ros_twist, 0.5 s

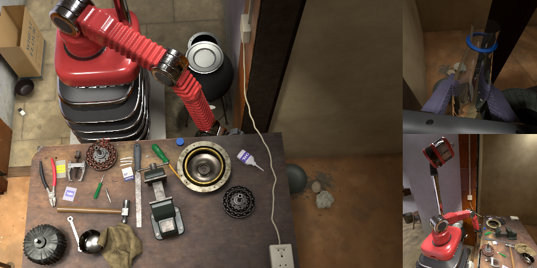R 400 673 178, 33 75 -57, 92 -40 0, 58. Camera 1073 426 2101, -39 0 -92, 6 100 -2

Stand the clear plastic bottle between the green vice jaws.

twist: {linear: {x: -0.046, y: -0.099, z: 0.096}, angular: {x: 0.00, y: 0.00, z: 0.00}}
gripper: {position: 0.055}
